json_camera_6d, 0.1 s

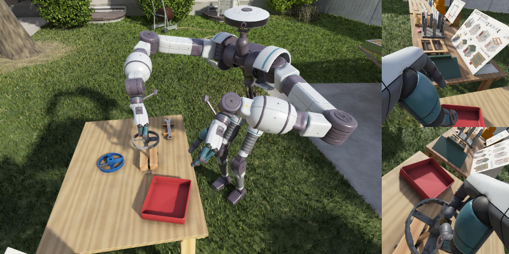R -236 45 1161, -2 81 59, 18 58 -79, 4, tips 24 40 133, 27 73 136, 9 55 79. L 10 115 889, -64 66 39, -13 -59 79, 34, tips 21 -20 153, 22 -95 154, 8 -54 93. Base. Camera 1786, 1 -81 -59
{"right": {"position": [-0.236, 0.045, 1.161], "rotation": [0.983, -0.093, 0.158, 0.182, 0.583, -0.792], "gripper": 0.004, "thumb": [0.024, 0.040, 0.133], "index": [0.027, 0.073, 0.136], "middle": [0.009, 0.055, 0.079]}, "left": {"position": [0.010, 0.115, 0.889], "rotation": [-0.754, -0.459, -0.469, -0.133, -0.593, 0.794], "gripper": 0.034, "thumb": [0.021, -0.020, 0.153], "index": [0.022, -0.095, 0.154], "middle": [0.008, -0.054, 0.093]}, "base": [0.000, 0.000, 0.000]}

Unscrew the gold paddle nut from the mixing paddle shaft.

{"right": {"position": [-0.236, 0.045, 1.161], "rotation": [0.891, -0.263, 0.370, 0.454, 0.526, -0.719], "gripper": 0.000, "thumb": [0.025, 0.050, 0.129], "index": [0.028, 0.062, 0.130], "middle": [0.009, 0.055, 0.079]}, "left": {"position": [0.010, 0.114, 0.889], "rotation": [-0.754, -0.459, -0.469, -0.132, -0.593, 0.794], "gripper": 0.034, "thumb": [0.022, -0.020, 0.153], "index": [0.022, -0.095, 0.154], "middle": [0.008, -0.054, 0.094]}, "base": [0.000, 0.000, 0.000]}
